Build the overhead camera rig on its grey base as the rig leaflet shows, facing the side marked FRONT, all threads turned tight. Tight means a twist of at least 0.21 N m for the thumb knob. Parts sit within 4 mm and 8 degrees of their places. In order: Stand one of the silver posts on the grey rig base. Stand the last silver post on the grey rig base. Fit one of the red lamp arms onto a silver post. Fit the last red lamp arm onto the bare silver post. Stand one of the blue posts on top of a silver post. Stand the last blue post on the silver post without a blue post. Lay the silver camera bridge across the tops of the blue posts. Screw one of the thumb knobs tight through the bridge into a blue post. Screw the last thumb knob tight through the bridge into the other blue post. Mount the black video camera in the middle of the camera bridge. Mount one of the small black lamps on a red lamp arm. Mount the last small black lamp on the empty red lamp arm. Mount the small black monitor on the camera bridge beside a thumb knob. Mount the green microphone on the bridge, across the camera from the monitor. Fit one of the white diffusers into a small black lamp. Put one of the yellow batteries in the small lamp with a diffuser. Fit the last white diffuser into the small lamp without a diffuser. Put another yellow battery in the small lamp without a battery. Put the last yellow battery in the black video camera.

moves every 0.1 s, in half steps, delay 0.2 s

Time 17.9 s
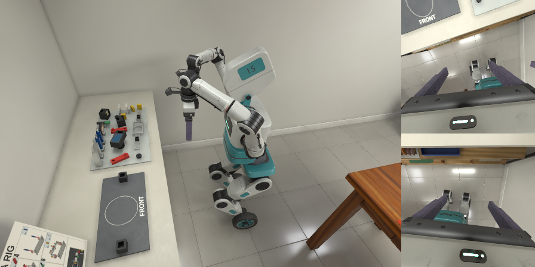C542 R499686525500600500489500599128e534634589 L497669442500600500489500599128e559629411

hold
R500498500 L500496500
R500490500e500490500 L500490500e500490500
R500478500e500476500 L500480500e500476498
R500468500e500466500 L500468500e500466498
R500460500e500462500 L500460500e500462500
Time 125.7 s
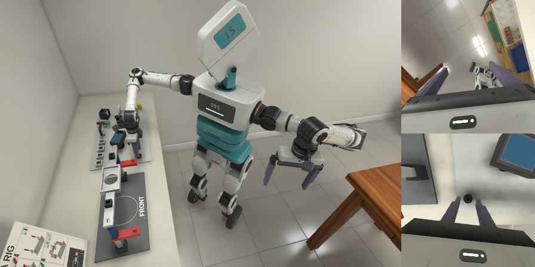C542 R422735461500600500491500600048e418649533 L589662362500600500401500510128e649628393

R500526500
R502514501
R500504500
hold
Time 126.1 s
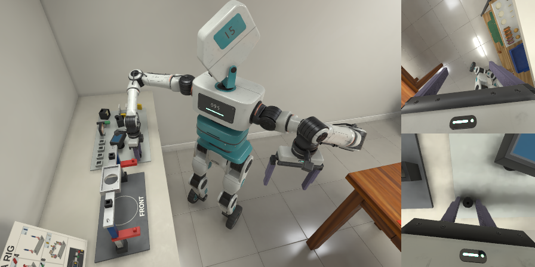C542 R422743461500600500491500600048e418651532 L589662362500600500401500510128e649628393

R500500500500502500460
R500500500500502500460
R500500500500500500460
R500498500500500500464
hold
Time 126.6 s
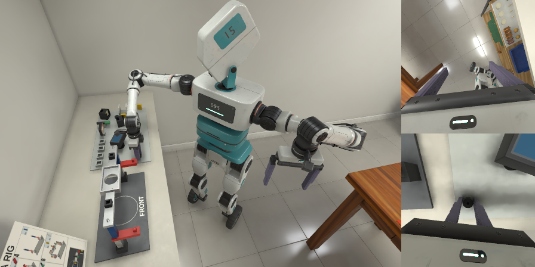C542 R422743461500600500492500600031e418651532 L589662362500600500401500510128e649628393

R500500500
hold
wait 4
R500478500
R500454500
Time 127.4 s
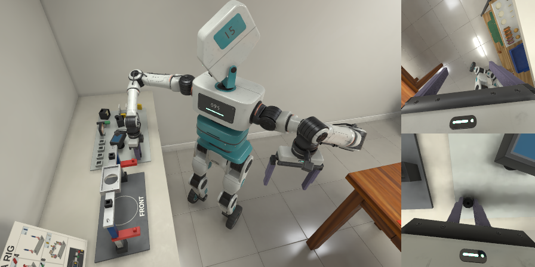C542 R422743461500600500492500600030e418651532 L589662362500600500401500510128e649628393

R500432500
R500418500
R500410500
R500408500
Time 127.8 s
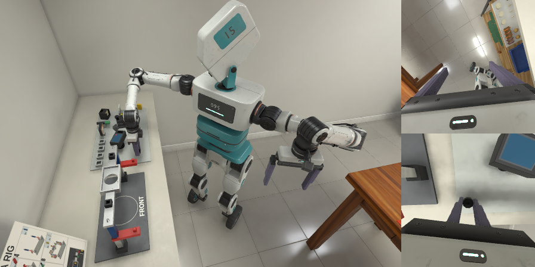C542 R422731461500600500492500600030e418649534 L589662362500600500401500510128e649628393

R500408500
R499408497e501478496
R498410495501498498500e497478490
R495412490501494498500e495476479
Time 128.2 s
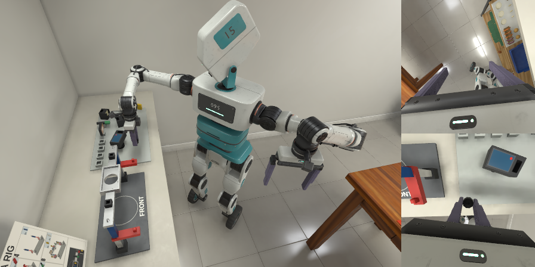C542 R422711461500600500492500600030e419646536 L589662362500600500401500510128e649628393

R488414474502488501500
R478418456502480501500
R466428430500470500500
R458438412499462502500
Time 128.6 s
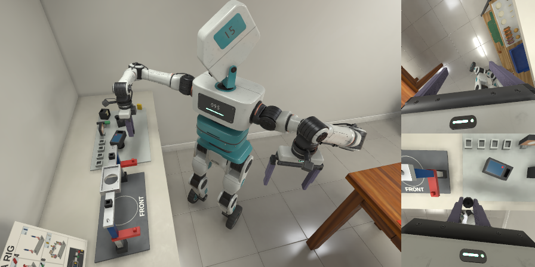C542 R420691457500600500485500599030e418640532 L589662362500600500401500510128e649628393

R454444404499458502500
R451448401499458502500e505464395
R453452404499458502500e516452399
R457454409497460503500e524452406
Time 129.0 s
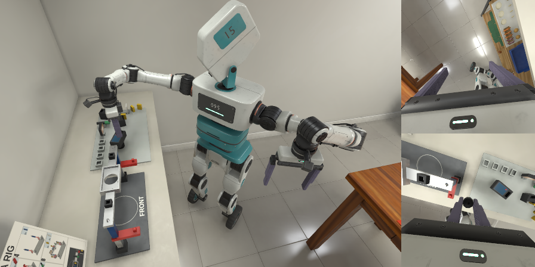C542 R411677437501600501457500590030e415634511 L589662362500600500401500510128e649628393

R463464427497468503500
R471482447499476504500
R480508467499486504500
R488524485499494504500
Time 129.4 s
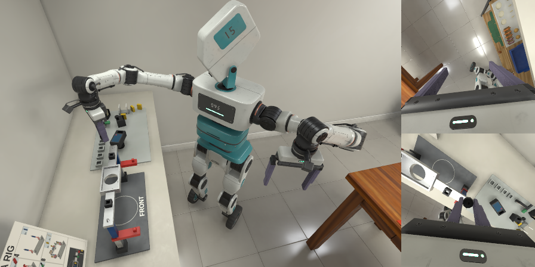C542 R403668420502600500434501575030e420625490 L589662362500600500401500510128e649628393

R495518496
hold
hold
B501500501
